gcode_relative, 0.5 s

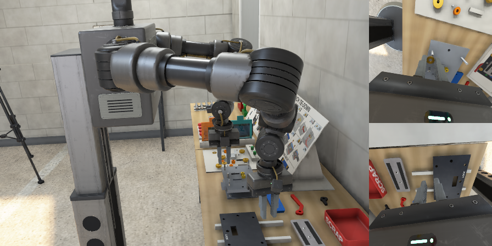R 437 -279 95, 0 0 -100, -98 -19 0, 19. L 358 82 90, 0 0 -100, 100 0 0, 20. Base. Camera 232 -1069 637, -1 95 -32, 100 -1 -6

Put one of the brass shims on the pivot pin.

T2 G91 G1 X5.7 Y-37.6 Z-12.6 A0.0 B0.0 C0.0 S0.0
